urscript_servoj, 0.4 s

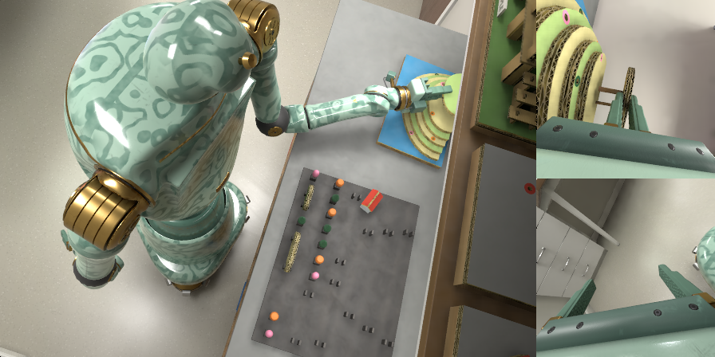R joints -2 21 -98 29 -84 51 26, -215 -260 529, -81 25 -53, 53 71 -47, 110. L joints 22 -6 40 96 -11 -15 93, 535 555 972, 74 67 2, -1 -3 100, 12. Torso joints 341. Base. Camera 332 -308 1945, -8 35 -93, 86 50 11
servoj([-0.0343, 0.3636, -1.7083, 0.5145, -1.4581, 0.8865, 0.4615]) # right
rq_move(0) # right
servoj([0.3763, -0.0973, 0.7018, 1.6840, -0.1895, -0.2565, 1.6295]) # left
rq_move(228) # left
set_torso([0.341])
set_base([0.000, 0.000, 0.0000])

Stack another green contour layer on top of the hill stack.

servoj([-0.0341, 0.3653, -1.7089, 0.5182, -1.4590, 0.8849, 0.4643]) # right
servoj([0.3701, -0.1016, 0.7129, 1.6423, -0.2004, -0.2120, 1.6190]) # left
rq_move(234) # left
set_base([0.000, 0.000, -0.0001])
